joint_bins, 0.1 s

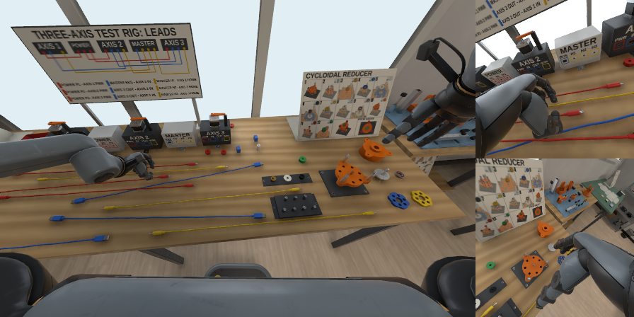R joints 65 124 -54 117 -84 84 -98, 419 -401 285, -1 25 -97, 41 -88 -23, 96, tips 17 -13 122, 29 106 123, 6 107 125, -18 107 121. L joints 73 107 -100 121 -123 32 -98, 467 337 45, 5 -25 -97, -91 -41 6, 7, tips 18 -29 107, 25 -62 109, 6 -44 74, -13 -41 67. Torso joints 651. Base. Camera 125 1 559, 62 0 -78, 1 -100 0

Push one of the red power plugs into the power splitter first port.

128 128 128 128 128 128 128 255 128 128 128 128 128 128 128 128 128 128 128 128 137 122 116 128 117 129 141 17 128 128 128 128 127 128 128 128 128 128 128 128 128 128 128 128
